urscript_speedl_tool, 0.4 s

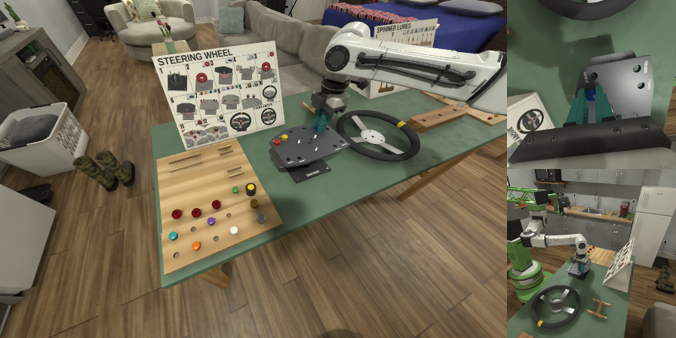R 217 347 460, 0 100 0, 39 0 -92, 17. Base. Camera 447, 0 78 63, 100 0 0

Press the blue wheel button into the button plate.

speedl(in_tool([-0.001, 0.001, -0.010, 0.00, -0.01, 0.00]), a=5)
rq_move(175)
set_base([0.000, 0.000, 0.000])
